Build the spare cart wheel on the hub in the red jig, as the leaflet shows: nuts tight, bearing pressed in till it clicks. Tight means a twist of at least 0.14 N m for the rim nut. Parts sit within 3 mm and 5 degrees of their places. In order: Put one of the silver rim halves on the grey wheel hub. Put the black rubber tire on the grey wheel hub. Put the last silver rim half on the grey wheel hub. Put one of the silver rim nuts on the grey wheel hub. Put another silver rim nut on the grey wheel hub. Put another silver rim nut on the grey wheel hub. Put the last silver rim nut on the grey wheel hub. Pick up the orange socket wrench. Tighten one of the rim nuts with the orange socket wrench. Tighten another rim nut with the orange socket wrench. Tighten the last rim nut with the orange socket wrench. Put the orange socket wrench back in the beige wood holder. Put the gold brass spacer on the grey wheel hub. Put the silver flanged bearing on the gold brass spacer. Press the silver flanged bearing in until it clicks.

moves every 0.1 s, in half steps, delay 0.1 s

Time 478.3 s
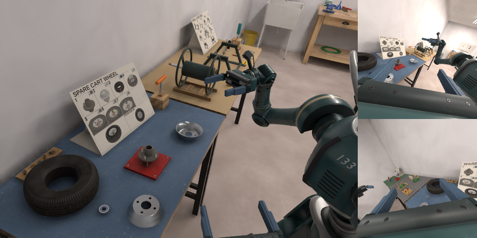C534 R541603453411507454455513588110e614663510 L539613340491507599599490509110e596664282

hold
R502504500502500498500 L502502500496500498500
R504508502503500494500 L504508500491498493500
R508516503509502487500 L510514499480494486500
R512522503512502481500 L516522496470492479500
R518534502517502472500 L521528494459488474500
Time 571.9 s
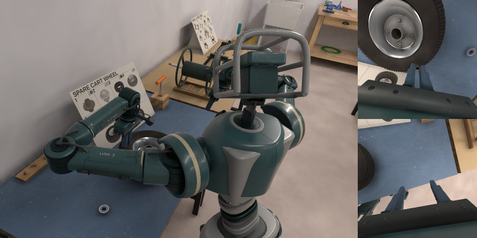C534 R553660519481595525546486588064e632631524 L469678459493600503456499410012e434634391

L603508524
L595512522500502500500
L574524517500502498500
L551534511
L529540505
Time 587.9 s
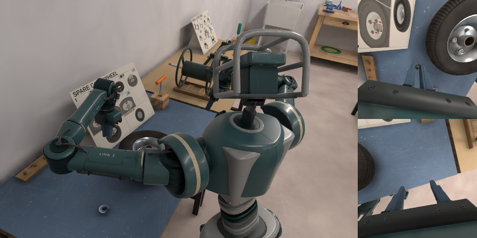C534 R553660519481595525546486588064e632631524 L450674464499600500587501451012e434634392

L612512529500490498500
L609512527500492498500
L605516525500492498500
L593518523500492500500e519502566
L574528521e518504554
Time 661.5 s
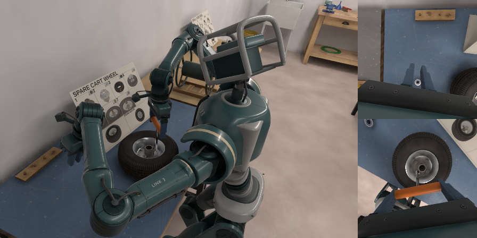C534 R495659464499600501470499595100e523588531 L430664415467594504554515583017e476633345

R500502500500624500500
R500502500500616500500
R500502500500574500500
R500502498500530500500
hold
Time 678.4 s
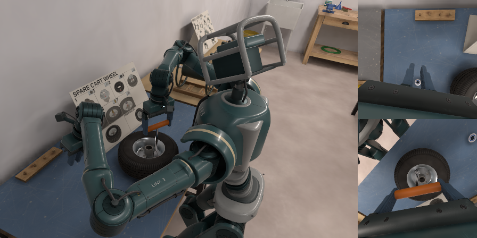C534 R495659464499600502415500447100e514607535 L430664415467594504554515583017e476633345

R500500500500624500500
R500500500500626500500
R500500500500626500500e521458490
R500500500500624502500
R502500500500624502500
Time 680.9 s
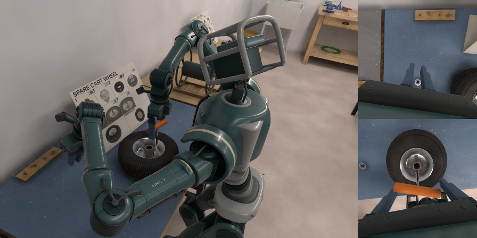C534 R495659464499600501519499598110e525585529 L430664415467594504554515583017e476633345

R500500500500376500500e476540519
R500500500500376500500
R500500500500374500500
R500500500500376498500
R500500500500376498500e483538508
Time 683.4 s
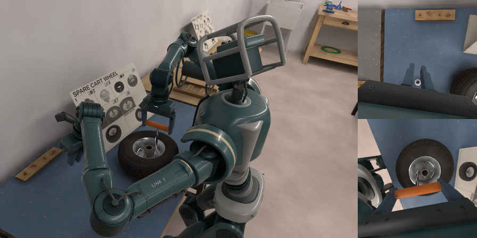C534 R495659464499600501412499547100e518597534 L430664415467594504554515583017e476633345

R500502500500574500500
R500502500500540500500
R500502498500520500500
R500502500500514500500
R500502500500514500500
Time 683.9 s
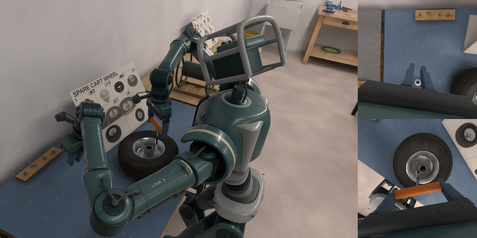C534 R495659464499600501450498586100e521592532 L430664415467594504554515583017e476633346

R500502500500514500500
R500502500500514500500
R500502500500514500500
R500502500500514500500
R500502500500514500500
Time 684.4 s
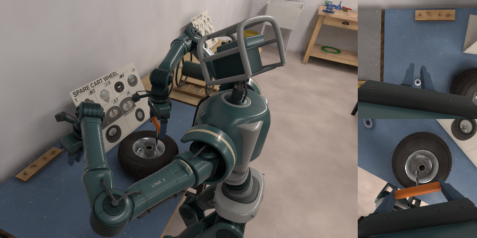C534 R495659464499600501462498592100e521591532 L430664415467594504554515583017e476633346

R500502500500514500500
R500502500500514500500
R500502500500514500500
R500502500500514500500
R500502500500512500500
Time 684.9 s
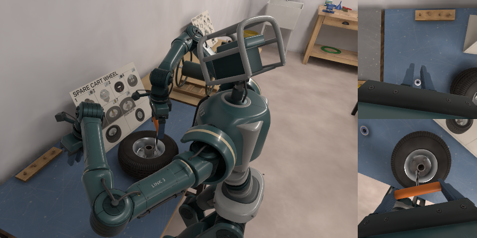C534 R495659464499600501474498596100e522590532 L430664415467594504554515583017e476633346

R500502498500508500500
R500502498500506500500
hold
R500500500500498500500
hold
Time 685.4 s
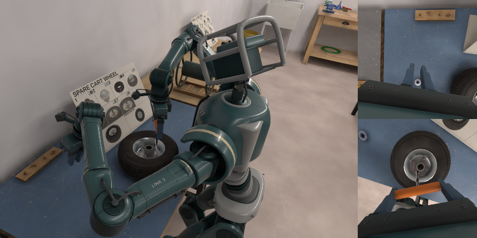C534 R495659464499600502480498598100e522589531 L430664415467594504554515583017e476633346

hold
hold
hold
R500500500500506500500
R500500500500510500500
R500500500500508500500
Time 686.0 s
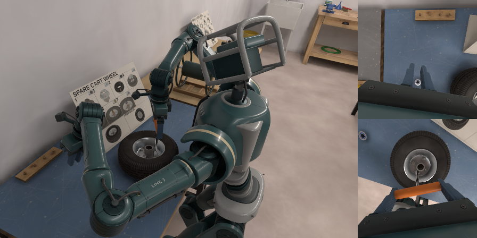C534 R495659464499600501481498598100e522589531 L430664415467594504554515583017e476633346

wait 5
R500500500500502500500
hold
hold
R500500500500498500500
R500498500500494500500
R500490500500490500500
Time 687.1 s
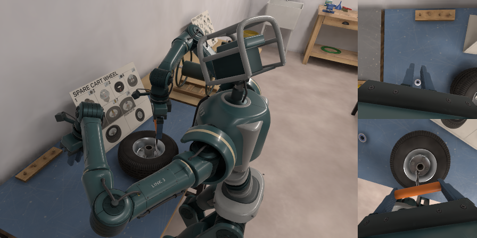C534 R495659464499600501483498598100e523589531 L430664415467594504554515583017e476633346

R500480500500488500500
R500466500500486500500
R498458498500484500500
R496456498500472500500
R494464499500456500500
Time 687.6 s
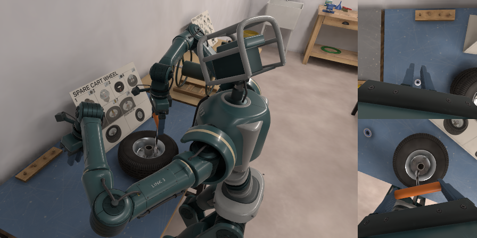C534 R495653464499600501472498596100e523589532 L429664415467594504554515583017e476633346

R492476497500434500500
R489488495500416500500
R489494495500406498500
R489496495500402498500e478530498
R487498495500400500500e480528498
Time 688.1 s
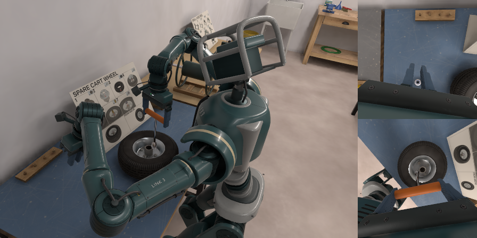C534 R493647463499600501421499562100e520594532 L429664415467594504554515583017e476633346

R487498495500400500500e479530496
R487498495500400500500e479532496
R487498495500400500500e481530494
R489498495500400500500e483528494
R489496495500398498500e483528492
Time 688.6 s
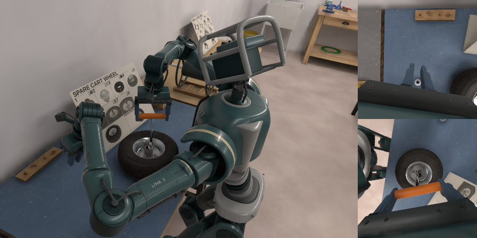C534 R490647462499600501403499477100e514602531 L429664415467594504554515583017e476633346

R487496495500398500500e483528492
R487498495500400500500e487520491
R489500495500402500500e497500492
R489502495500406500500e497500494
R490510497500420500500e493512495
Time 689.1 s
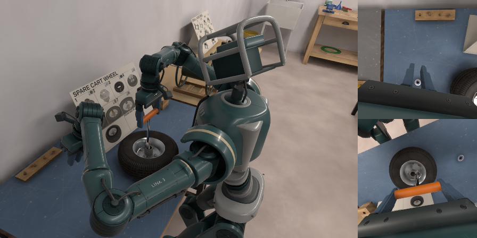C534 R487647461499600501458501409100e511607529 L429664415467594504554515583017e476633346

R492520497500436500500
R496530498500460500500
R498532498500478500500
R500528500
R500518500500496500500
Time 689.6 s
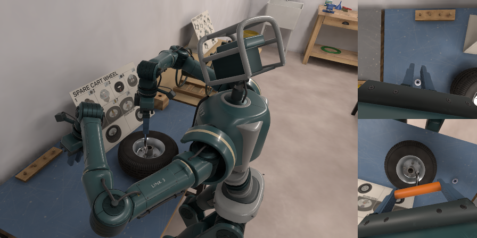C534 R485652460499600501506501400100e509612529 L430664415467594504554515583017e476633346

R502508500
hold
R500500500
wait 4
R500500500
R498502500
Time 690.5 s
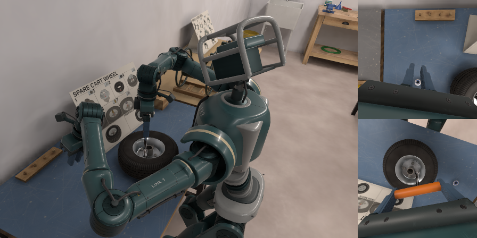C534 R485655460499600501508501400100e509613529 L429664415467594504554515583017e476633346

R498506500
R498508500498498500500
R500510500
R500508500500500500500
R500508500
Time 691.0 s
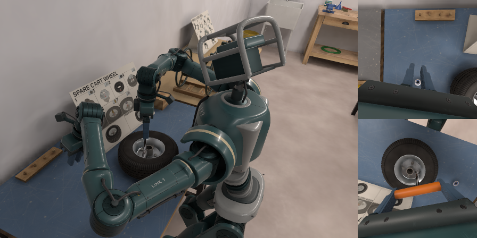C534 R484657460499600500509500400100e509614530 L429664415467594504554515583017e476633346

R500510498
R500508500
hold
hold
hold
R500500500500548500500
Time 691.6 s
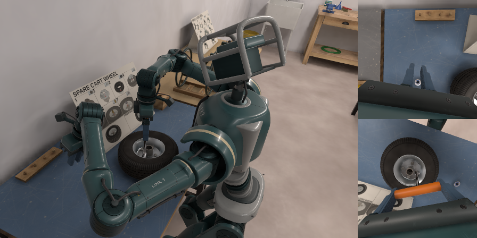C534 R484659460499600501509501400100e508615530 L429664415467594504554515583017e476633346

R500500498500596500500
R500498498500620500500
R500498498500620500500
R498498498498622500500e510470499
R498498500498622500500
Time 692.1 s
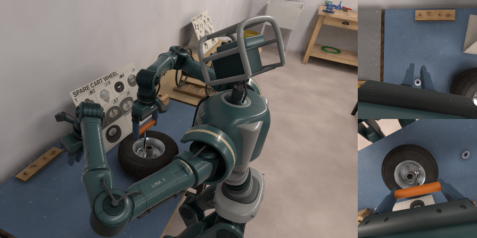C534 R484659460499600501437500422100e509611529 L429664415467594504554515583017e476633346

R498498500498622500500
R498498500500620502500
R498498498500622502500e513464493
R498498500500620502500
R498498500500620502500
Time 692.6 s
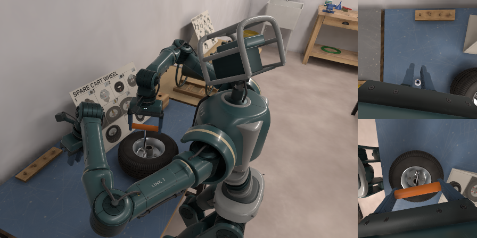C534 R484659460500600501402499520100e512603529 L430664415467594504554515583017e476633346

R498498502500622502500
R498498502500620502500e519462488
R498498502500622502500
R500498502500622502500
R500498502500620502500
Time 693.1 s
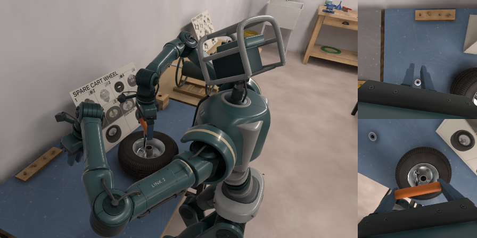C534 R484659460500600501472499596100e516595526 L430664415467594504554515583017e476633346

R500498500502622500500e524458475
R500498500502622500500
R500498500502620500500
R500498502500614502500
R500498502500574502500
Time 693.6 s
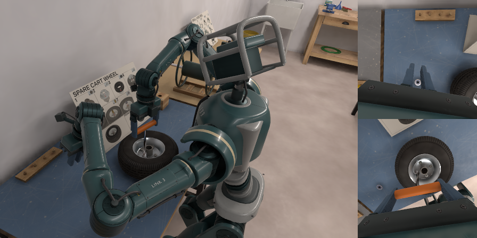C534 R484659460500600501572499569100e522585521 L429664415467594504554515583017e476633346

hold
R500498500502504500500
hold
hold
R500500502502500502510
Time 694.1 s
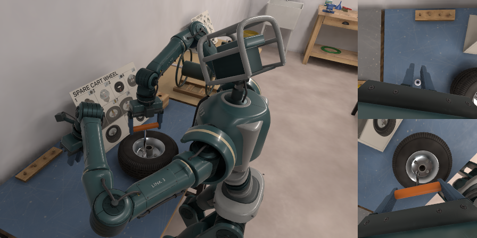C534 R484659460500600500591500542100e524582519 L429664415467594504554515583017e476633346

hold
R500502500500500500500
hold
R500500500500492500500
R502500498500450500500
